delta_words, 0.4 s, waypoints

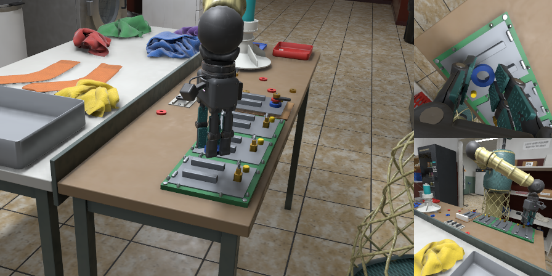R 35 419 875, 0 100 0, -42 0 91, 33. Camera 515, 2 42 91, 100 -5 0

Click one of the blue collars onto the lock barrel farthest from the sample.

R right 53 down 11 near 2 ccw 7 tipright 1 close 9
